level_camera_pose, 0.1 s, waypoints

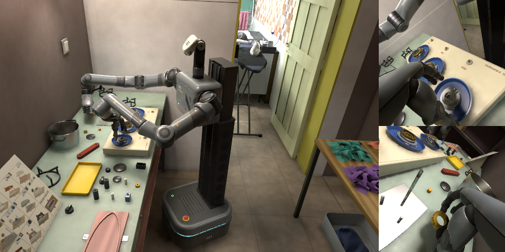R -614 884 1636, 0 100 -2, 19 -2 -98, 18, tips 17 22 107, 26 69 109, 6 45 63, -13 42 56. L -352 822 1320, 10 99 -6, -23 -4 -97, 89, tips 17 5 124, 28 -99 125, 6 -101 125, -13 -40 67. Base. Camera 1762, 2 50 87, 100 -4 0
R346721659500600498519498402018t500500500i500500500m500500500r500500500 L412706580510599494477496403089t500500500i500500500m500500500r500500500 B500500500

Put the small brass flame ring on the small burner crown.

R354713650500600497520497402004t501508498i499491496 L412705568508600498492498400081t499496500i500502500m500505500r500499500
